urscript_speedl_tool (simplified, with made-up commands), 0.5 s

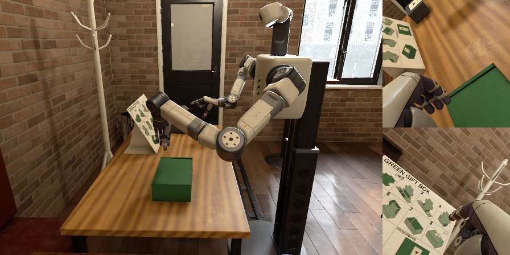R 42 418 1552, -74 67 7, -67 -74 6, 72, tips 15 -12 123, 16 106 124, 6 43 74, -10 40 66, -21 39 60. L -111 434 1017, -1 99 -14, -3 -14 -99, 50, tips 15 -14 124, 21 -79 125, 4 -79 125, -12 -80 122, -27 -82 109. Base. Camera 1413, 0 33 95, 100 0 0

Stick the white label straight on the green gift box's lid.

right: speedl(in_tool([0.000, 0.000, 0.000, 0.00, 0.00, 0.00]), a=5)
right: rq_move(64)
right: set_thumb([0.000, 0.000, 0.000])
right: set_index([0.000, 0.000, 0.000])
right: set_middle([0.000, 0.000, 0.000])
right: set_ring([0.000, 0.000, 0.000])
right: set_little([0.000, 0.000, 0.000])
left: speedl(in_tool([0.000, 0.000, 0.000, 0.00, 0.00, 0.00]), a=5)
left: rq_move(122)
left: set_thumb([0.000, 0.000, 0.000])
left: set_index([0.000, 0.000, 0.000])
left: set_middle([0.000, 0.000, 0.000])
left: set_ring([0.000, 0.000, 0.000])
left: set_little([0.000, 0.000, 0.000])
set_base([0.000, -0.260, 0.000])
